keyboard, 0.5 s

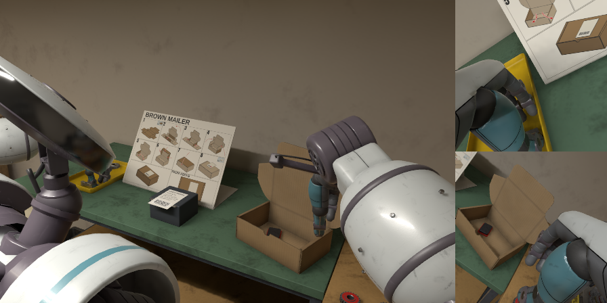R 207 385 667, 4 99 13, 34 -14 93, 36, tips 21 30 153, 30 86 155, 6 86 155. L -470 603 1281, 2 100 1, -36 2 -93, 29, tips 22 -33 153, 30 -83 154, 6 -83 154. Base. Camera 1470, 1 34 94, 100 -3 0

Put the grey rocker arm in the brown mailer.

L> f8 s1 x5 thumb 0 -5 -1 index -1 3 -1 middle 0 2 -1
